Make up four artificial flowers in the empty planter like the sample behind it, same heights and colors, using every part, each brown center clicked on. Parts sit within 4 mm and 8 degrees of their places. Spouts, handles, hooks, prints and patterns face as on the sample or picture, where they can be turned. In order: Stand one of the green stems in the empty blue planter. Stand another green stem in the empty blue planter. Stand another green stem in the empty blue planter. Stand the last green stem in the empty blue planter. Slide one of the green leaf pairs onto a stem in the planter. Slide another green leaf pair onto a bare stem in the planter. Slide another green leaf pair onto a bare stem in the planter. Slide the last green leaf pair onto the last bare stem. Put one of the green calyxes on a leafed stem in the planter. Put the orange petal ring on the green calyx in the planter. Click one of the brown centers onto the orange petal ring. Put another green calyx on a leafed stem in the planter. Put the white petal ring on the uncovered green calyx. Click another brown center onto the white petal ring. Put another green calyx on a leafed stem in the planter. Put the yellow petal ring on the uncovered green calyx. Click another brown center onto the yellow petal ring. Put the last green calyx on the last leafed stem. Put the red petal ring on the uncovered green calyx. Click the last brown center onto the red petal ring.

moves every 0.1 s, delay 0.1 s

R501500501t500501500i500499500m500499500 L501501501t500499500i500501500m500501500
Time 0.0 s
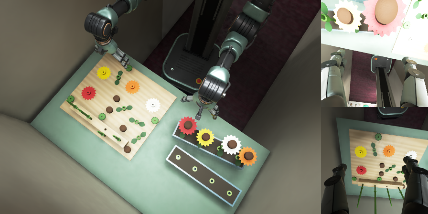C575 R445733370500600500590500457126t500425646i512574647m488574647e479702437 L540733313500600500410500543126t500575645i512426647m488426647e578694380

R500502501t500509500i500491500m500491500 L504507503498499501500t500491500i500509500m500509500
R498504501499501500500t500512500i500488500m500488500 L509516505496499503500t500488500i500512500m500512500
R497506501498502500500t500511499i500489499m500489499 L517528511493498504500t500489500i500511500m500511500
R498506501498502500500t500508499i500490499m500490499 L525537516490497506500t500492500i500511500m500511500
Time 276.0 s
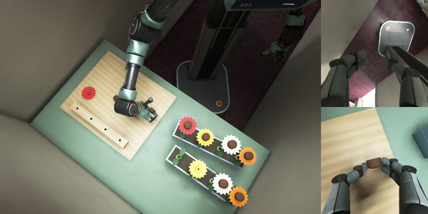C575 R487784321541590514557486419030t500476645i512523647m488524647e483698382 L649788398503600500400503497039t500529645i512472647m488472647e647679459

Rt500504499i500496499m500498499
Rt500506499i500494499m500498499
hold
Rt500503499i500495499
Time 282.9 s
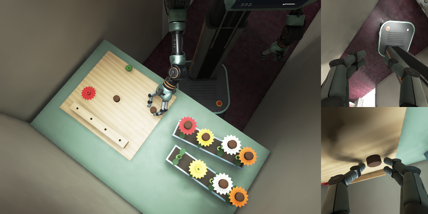C575 R490783324451567444562481424042t500470646i512529646m488529647e517704425 L649788398503600500400503497039t500529645i512472647m488472647e647679459

R500485500501499500500
R499487500504495497500
R499493499507491494500t500498500
R498498499510488493500m500501500
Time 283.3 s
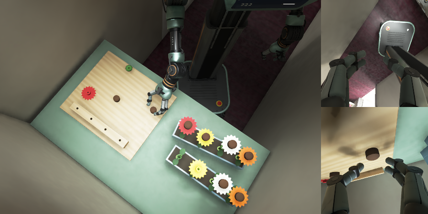C575 R490778324456570444565482426049t500466645i512533646m488533647e515702427 L649788398503600500400503497039t500529645i512472647m488472647e647679459

R498500499511486493500
R499500499511486493500
R500499499512486493500
R500499499513486493500
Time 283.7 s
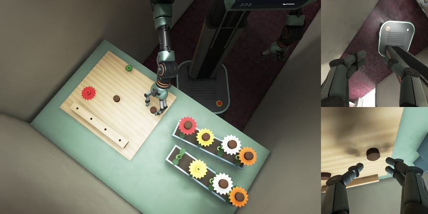C575 R490778324474582450576486437050t500465645i512534646m488533647e501699426 L649788398503600500400503497039t500529645i512472647m488472647e647679459

R499500499513486494500
R499501498513486495500
R499501498513487496500
R499501498513487496500
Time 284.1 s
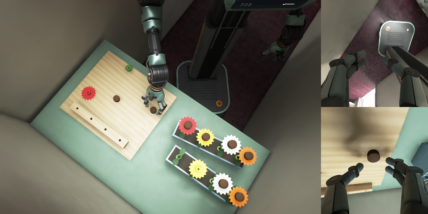C575 R490778324489592462587490451051t500465645i512534646m488533647e489696421 L649788398503600500400503497039t500529645i512472647m488472647e647679459

R499501499514486497500
R499501499514486498500
R500500498514487498500
R500501498512488499500
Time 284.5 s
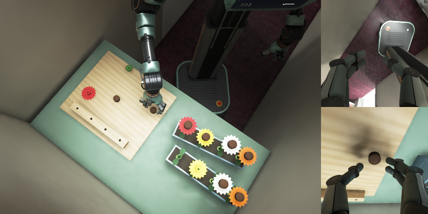C575 R490778324499598480595495468051t500465645i512534646m488533647e484697412 L649788398503600500400503497039t500529645i512472647m488472647e647679459

R500501499511489500500
R501501500508492500500
R501501499505496500500
hold
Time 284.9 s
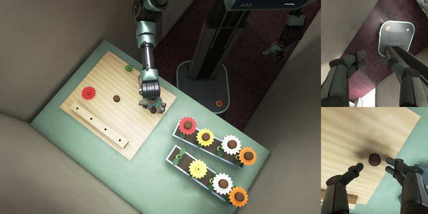C575 R490778324501600493598498481051t500465645i512534646m488533647e485699404 L649788398503600500400503497039t500529645i512472647m488472647e647679459

hold
hold
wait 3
R500501500500499500500
hold
